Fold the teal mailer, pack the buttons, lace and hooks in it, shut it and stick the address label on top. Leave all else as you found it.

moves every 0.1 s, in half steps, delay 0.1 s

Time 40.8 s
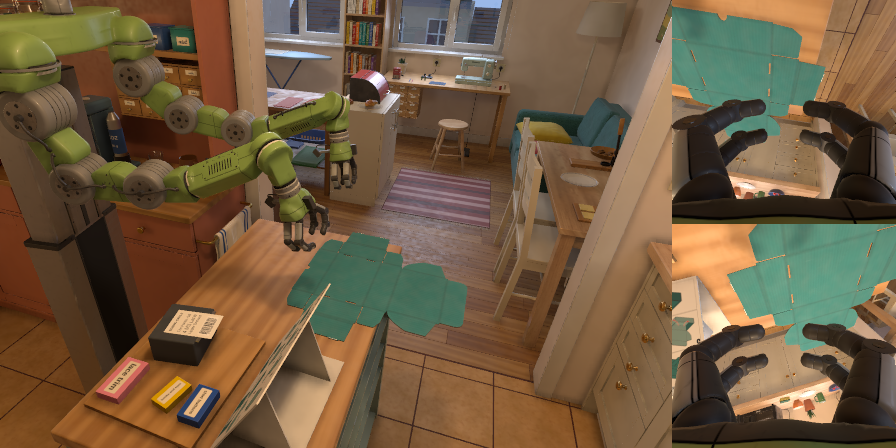C531 R492649473537593504544478587037t518474631i518526630m482526630r482474630e395614478 L515651558519597483523512596036t518526630i518474631m482474631r482526631e428610574

R494498498
hold
hold
R494500500499498502500 L496498501500502500500
R473508498492484512500 L499500502501512496500
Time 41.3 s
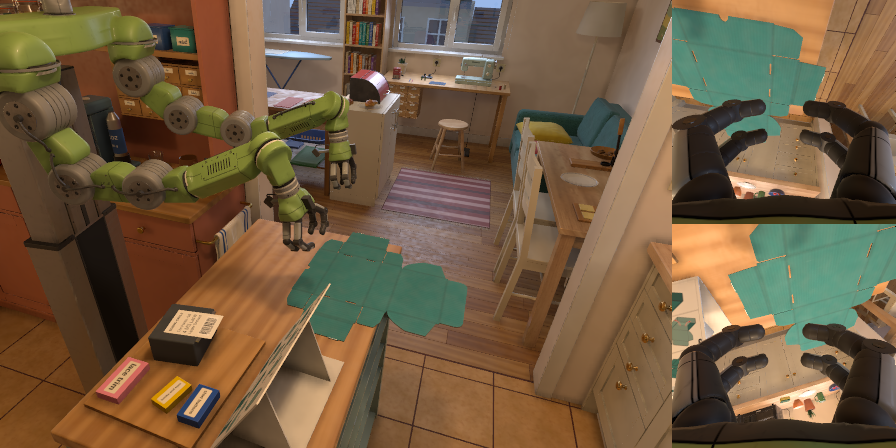C531 R492648473537593504544478587037t518474631i518526630m482526630r482474630e395614477 L514651557519597483523512596036t518526630i518474631m482474631r482526631e428610574

R458514495485470522500 L501500503502518494500
R465512498488476517500 L499500502501514496500
hold
hold
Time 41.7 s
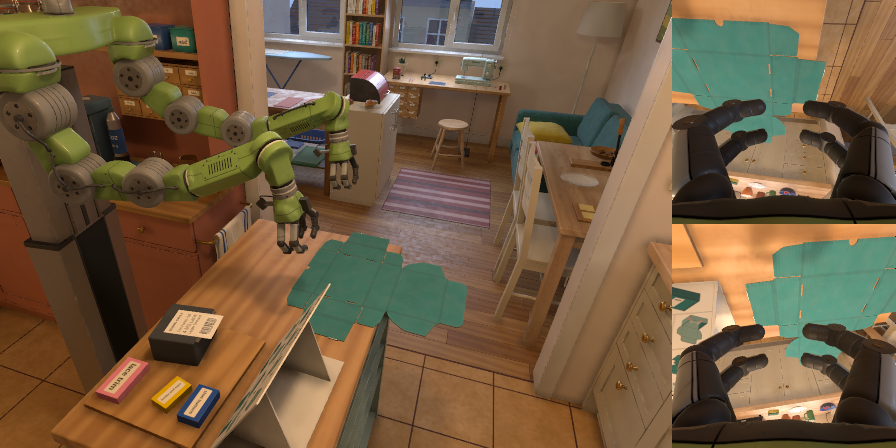C531 R486651473527596502534489593037t518474631i518526630m482526630r482474630e395613478 L515651558519597482532511594036t518526630i518474631m482474631r482526631e428611574

R498498499
hold
R498506499e507504498 L496504499e504504499
R496520499e506518500 L496518499e504516499
R496534499e506534500 L498534499e504530499
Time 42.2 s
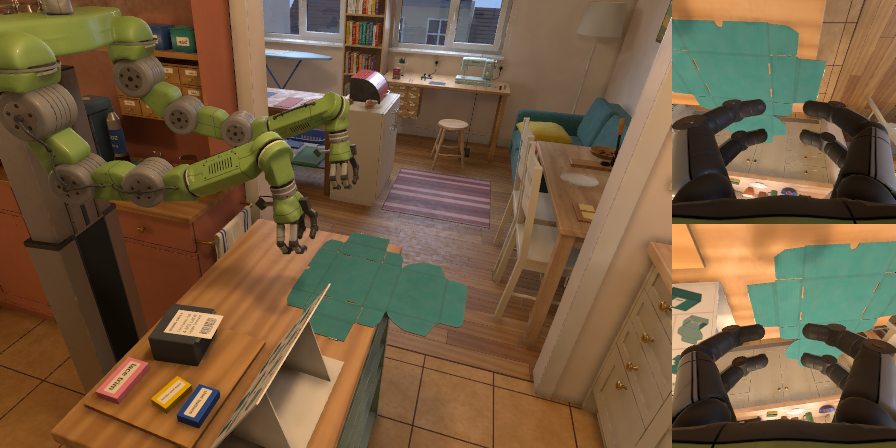C531 R486652473526596502533489594037t518474631i518526630m482526630r482474630e395613478 L515652558519596482533511594036t518526630i518474631m482474631r482526631e428611574

R498546499e506544500 L498546499e503540499
R498552499e504548499 L496552501e502546501
R498548499e504544499 L496548501e503544499
R496544501e504542499 L496544501e503542499
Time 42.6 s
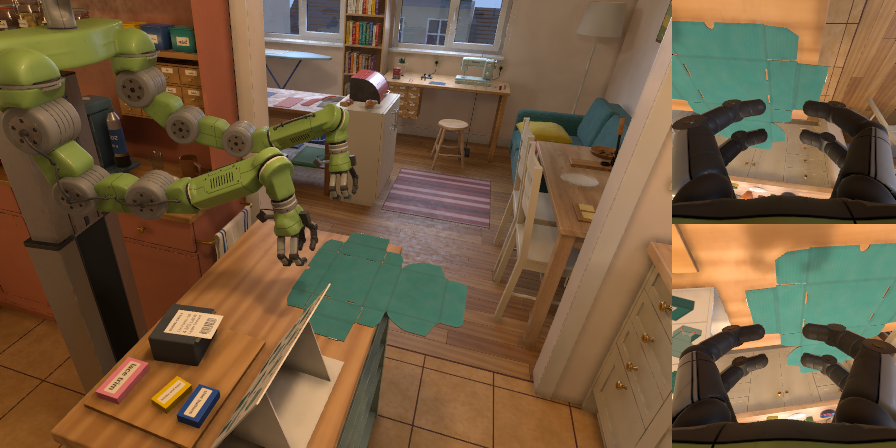C531 R486661472526597502533489594037t518474631i518526630m482526630r482474630e395622478 L515661558519596482533511594036t518526630i518474631m482474631r482526631e428620574

R496542501e506542500 L496542499e503540499
R496540501e506542500 L496540499e504538499
R496542499e506542500 L496540499e504540499
R498542499e506542500 L496540501e504540499
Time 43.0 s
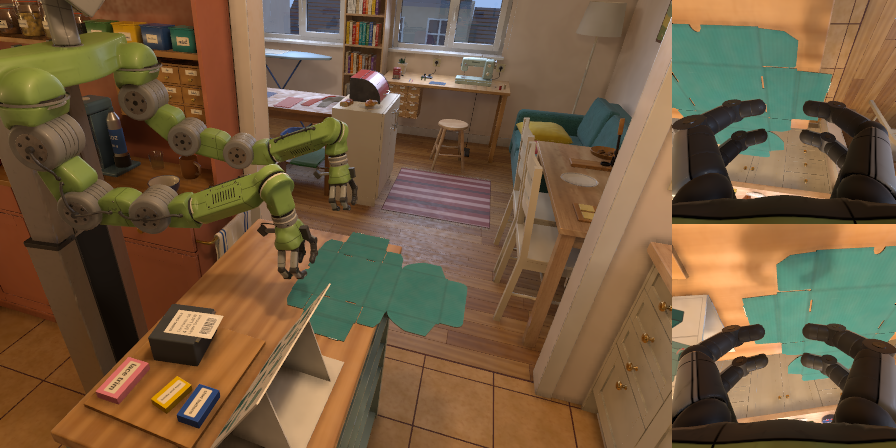C531 R486671473526597502533489594037t518474631i518526630m482526630r482474630e395632478 L515671558520596482533511594036t518526630i518474631m482474631r482526631e428630574

R498536499e507538498 L497536501e504538499
R498526499e509532499 L498526499e504532499
R496512499e507518498 L496512499
R496500501500500500500
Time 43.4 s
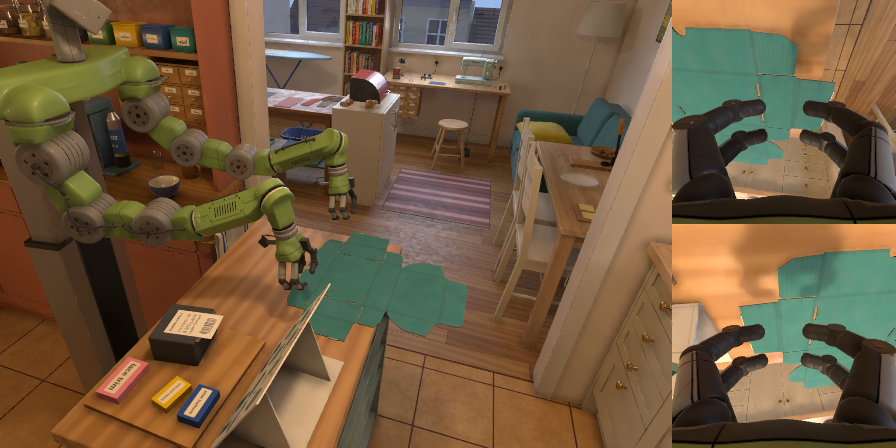C531 R486679472526597502533489594037t518474631i518526630m482526630r482474630e395641478 L515679558519596482533511594036t518526630i518474631m482474631r482526631e428639574

hold
hold
R498500499
R500502500 L498502499
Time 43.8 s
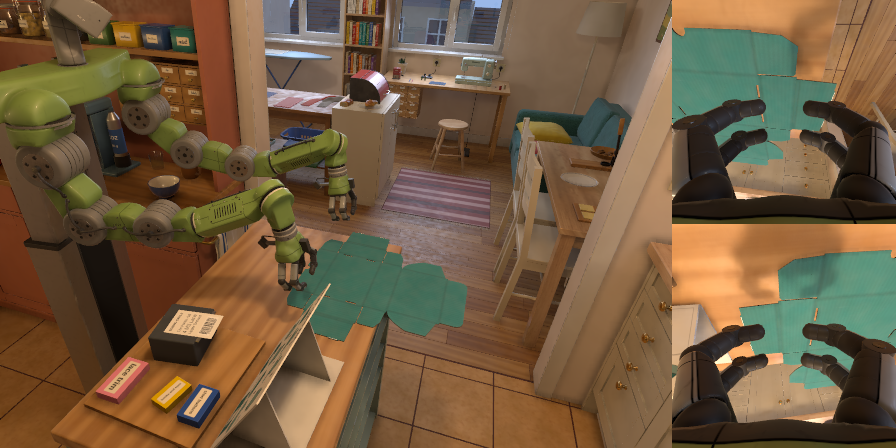C531 R485679473526597502533490594037t518474631i518526630m482526630r482474630e395641478 L515679558520596482533511594036t518526630i518474631m482474631r482526631e428640574

R498524508501500503500 L494524498501500503500
R492552519503500505500 L486552498503500505500
R491568522502498507500 L480568496504500508500
R492570525502498507500 L482570497504500508500
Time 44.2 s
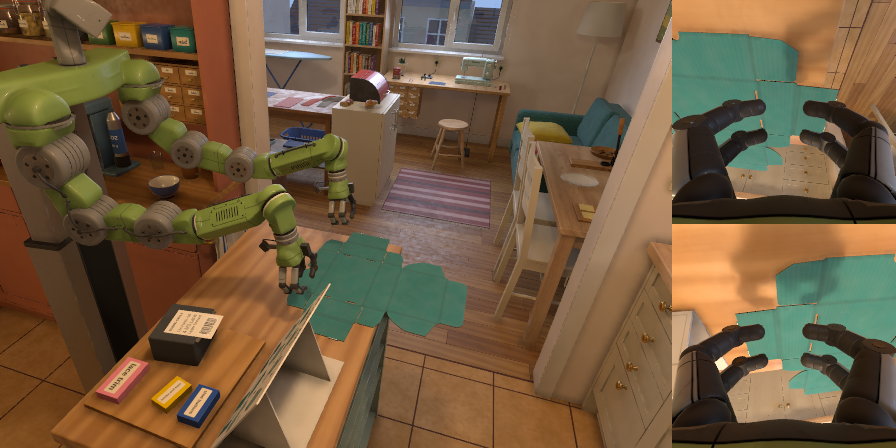C531 R485685474524597503533489594037t518474631i518526630m482526630r482474630e395643478 L514685557517597483533511594036t518526630i518474631m482474631r482526631e427641574

R494572519503500505500 L487572496502500507500
R495572509501500503500 L490570497
R497556503 L494554498
R497534501 L496532499
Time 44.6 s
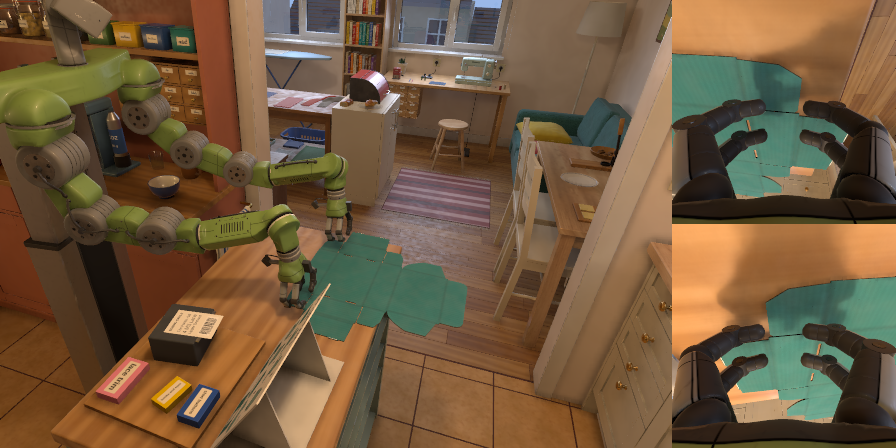C531 R484701478520598504533490594037t518474631i518526630m482526630r482474630e395648480 L511701557512598485532511594036t518526630i518474631m482474631r482526631e426645573

R496518501 L496516499
R496514501 L494514500
R497514501 Lt500501502
R497514501
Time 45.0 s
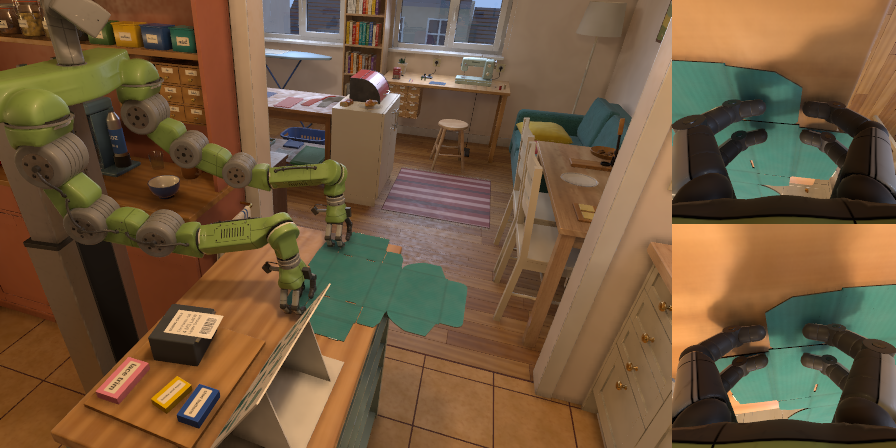C531 R484705478520598504532490594036t518475629i518526630m482526630r482474630e395649480 L511705557513598485533510594035t518525629i518474630m482474631r482526631e426646573

hold
Rt500498503i500500501 Lt500502503i500500501
hold
R495508503 L492508498
R494500505t500497504 L490500499t500502503
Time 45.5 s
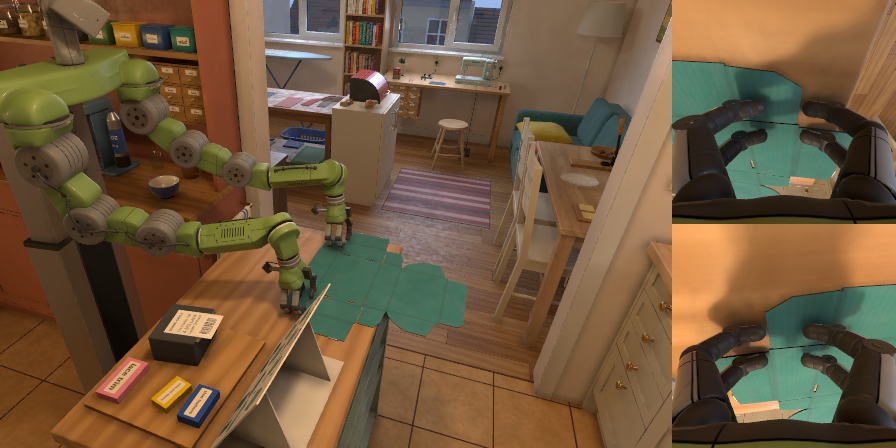C531 R484705478520598504532490594036t518475629i518526630m482526630r482474630e395649480 L511705557513598485533510594035t518525630i518474630m482474631r482526631e426645573

R494500506i500500501 L490500497t500502503
R495500509 L492500493
R497502510i500500499 L490500491
R499502510i500500499 L490502491
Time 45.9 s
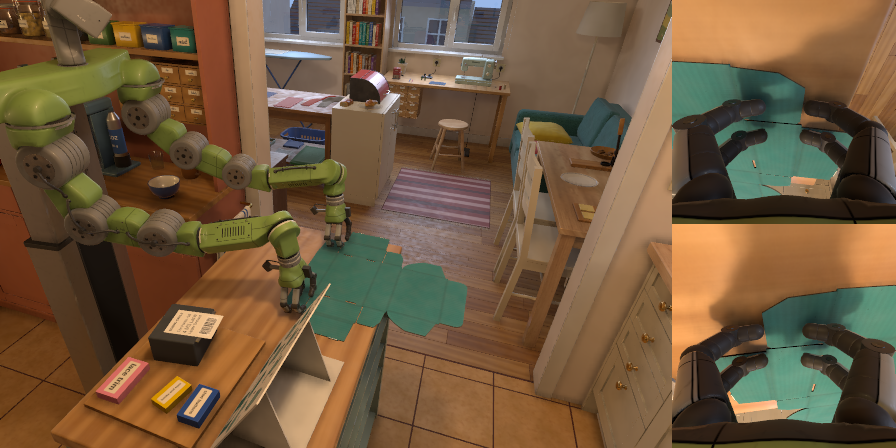C531 R484704479520598504532490594038t518472632i518526631m482526630r482474630e395649480 L511704556513598485533510594037t518527632i518474631m482474631r482526631e425646573

R500498508t500500501 L494498492
R500494506t500501500 L495492494
R498488506t500503499 L495486494t500498500
R498480506t500504499 L495480496t500497499
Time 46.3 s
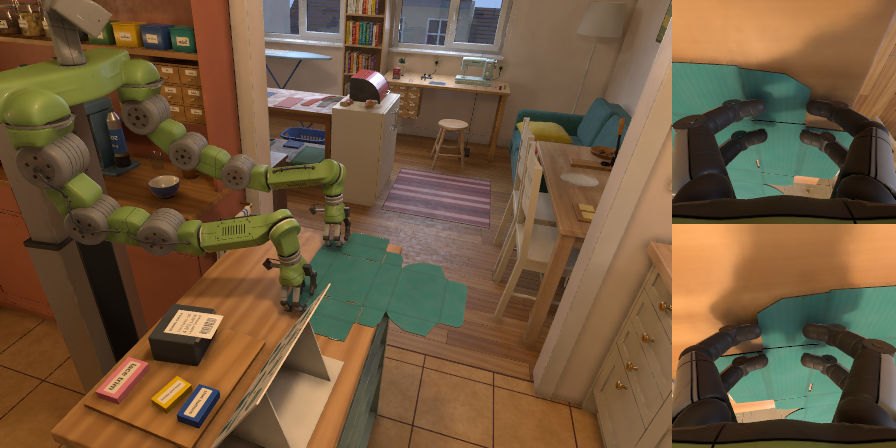C531 R484703480519598504532490594040t518470633i518526630m482526630r482474630e395649481 L510703555513598485532510594040t518530633i518474631m482474631r482526631e425647572

R498476506t500505498 L494476494t500495498
R500474508 L494474492t500494497
R501472509t500507497 L493474489t500493496
R501474511 L493474489
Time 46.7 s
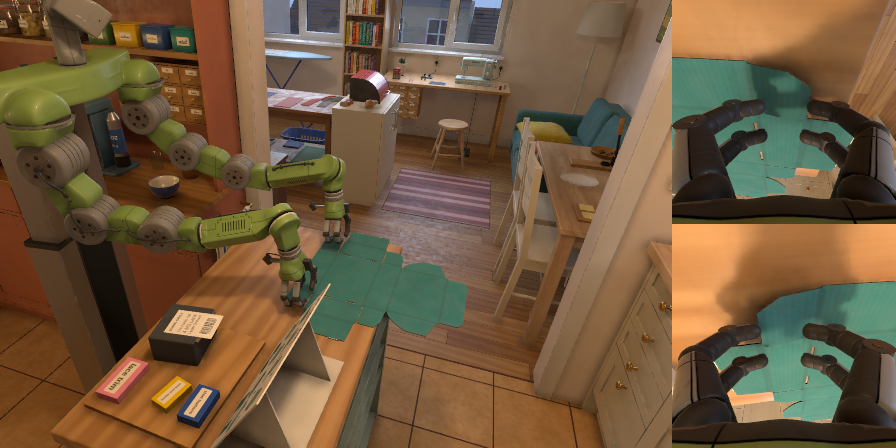C531 R485699481520598504532490594041t518470633i518526630m482526630r482474630e395647481 L510699554513598485533510594040t518530633i518474631m482474631r482526631e425646572

R502476515t500508496 L492476485t500492496
R504476520t500508496 L491478481
R507474525t500509496 L489478474t500493497
R509478532 L487480469t500493498
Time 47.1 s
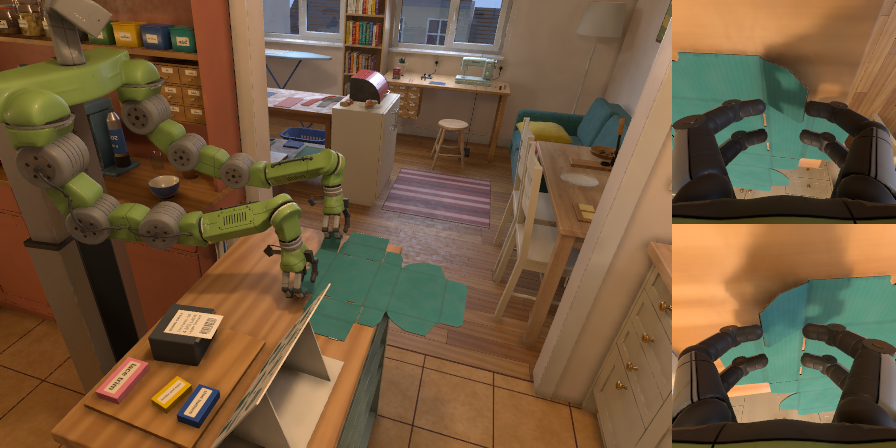C531 R485694483520598504532490594039t518472631i518526630m482526630r482474630e396645482 L509694552513598485533510594038t518528630i518474631m482474631r482526631e425645571

R509488538506500500500t500507499 L485488462493500502500
R510500541511502497500 L483500459488498505500
R513506546519502493500t500502502 L481506454481498507500
R512510548525500493500t500498504 L479510452476500509500t501501504
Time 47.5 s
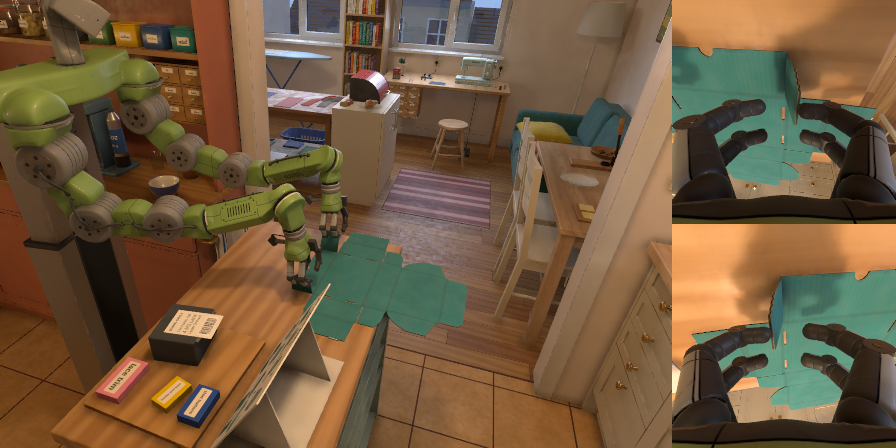C531 R488689491522597508532485593029t518482624i518526630m482526630r482474630e399641484 L507689544512597480532515594030t518519624i518474631m482474631r482526631e425644569

R511516545528500492500t500494507 L480516456472500510500t501505506
R512514541526500489500t501493506 L483518461472500510500t501506506
R508512536527500487500t501495504 L483512466472500510500t500505504
R504516528529500488500t500496503 L484514470472500508500t500504503
